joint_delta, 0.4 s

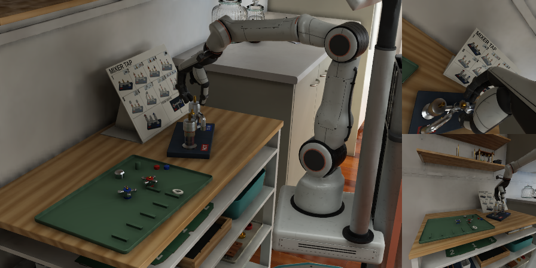R joints 24 -12 112 -23 53 -10, 513 -218 184, -8 -9 -99, 90 -44 -3, 40, tips 21 36 176, 34 97 178, 9 97 178, -14 57 94, -30 55 85. Torso joints 296. Base. Camera 106 1601 857, 19 -90 -40, -98 -21 1

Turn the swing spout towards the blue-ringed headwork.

R445504488332581753499t500500500i500500500r500500499l500500500 B500500500
